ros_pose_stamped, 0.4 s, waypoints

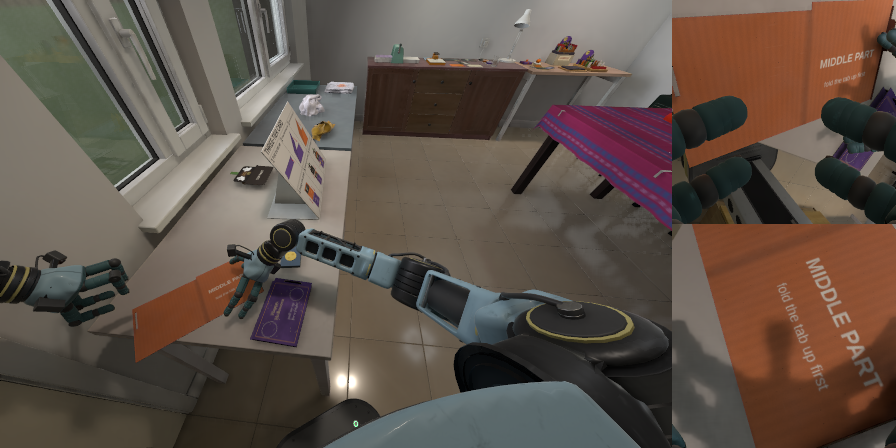R 508 83 29, 7 74 -67, 98 -17 -8, 112, tips 19 -79 124, 19 79 123, -19 78 123, -19 -79 124. L 534 289 113, 10 -54 -84, 14 -82 55, 33, tips 19 25 109, 19 -25 110, -19 -25 110, -19 25 110. Base. Head -25 46. Camera 127 -32 575, 63 -30 -72, -42 -91 0
right_pose: {position: {x: 0.5078, y: 0.0832, z: 0.0287}, orientation: {x: -0.709, y: -0.576, z: -0.284, w: 0.290}}
right_gripper: {position: 0.1117}
right_thumb: {thumb_x: 0.0186, thumb_y: -0.0789, thumb_z: 0.1236}
right_index: {index_x: 0.0186, index_y: 0.0785, index_z: 0.1233}
right_middle: {middle_x: -0.0186, middle_y: 0.0782, middle_z: 0.1233}
right_ring: {ring_x: -0.0186, ring_y: -0.0786, ring_z: 0.1236}
left_pose: {position: {x: 0.5344, y: 0.2888, z: 0.1131}, orientation: {x: 0.955, y: 0.083, z: 0.026, w: 0.285}}
left_gripper: {position: 0.0334}
left_thumb: {thumb_x: 0.0186, thumb_y: 0.0248, thumb_z: 0.1092}
left_index: {index_x: 0.0186, index_y: -0.0249, index_z: 0.1100}
left_middle: {middle_x: -0.0186, middle_y: -0.0254, middle_z: 0.1096}
left_ring: {ring_x: -0.0186, ring_y: 0.0249, ring_z: 0.1095}
base: {forward: 0.0000, left: 0.0000, turn_left: 0.000}
head: {pan: -0.435, tilt: 0.798}

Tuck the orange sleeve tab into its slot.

right_pose: {position: {x: 0.5111, y: 0.0762, z: 0.0503}, orientation: {x: -0.711, y: -0.571, z: -0.286, w: 0.294}}
right_thumb: {thumb_x: 0.0186, thumb_y: -0.0785, thumb_z: 0.1241}
right_index: {index_x: 0.0186, index_y: 0.0782, index_z: 0.1237}
right_middle: {middle_x: -0.0186, middle_y: 0.0782, middle_z: 0.1232}
right_ring: {ring_x: -0.0186, ring_y: -0.0782, ring_z: 0.1238}
left_pose: {position: {x: 0.5331, y: 0.3103, z: 0.0713}, orientation: {x: 0.982, y: 0.085, z: 0.017, w: 0.171}}
left_thumb: {thumb_x: 0.0186, thumb_y: 0.0249, thumb_z: 0.1093}
left_index: {index_x: 0.0186, index_y: -0.0247, index_z: 0.1100}
left_middle: {middle_x: -0.0186, middle_y: -0.0247, middle_z: 0.1095}
left_ring: {ring_x: -0.0186, ring_y: 0.0253, ring_z: 0.1091}
head: {pan: -0.434, tilt: 0.798}
